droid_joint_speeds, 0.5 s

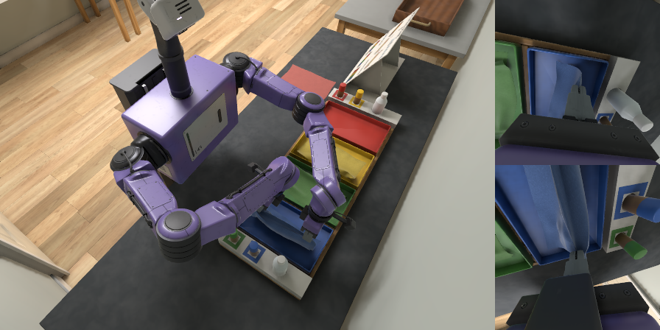R joints 107 23 70 109 -34 -105 111, 368 -65 902, -24 -20 -95, 4 -98 19, 2. L joints 82 6 99 67 54 101 27, 553 -66 903, -1 -21 -98, -1 -98 21, 2. Torso joints 710. Base. Camera 600 -436 1800, -33 45 -83, 83 56 -3

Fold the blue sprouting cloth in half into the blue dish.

[-0.10, 0.09, -0.04, 0.05, -0.16, 0.05, -0.04, 1.00, -0.07, -0.11, -0.02, -0.13, -0.02, -0.08, 0.01, 1.00, 0.000, 0.000, 0.000, 0.000]
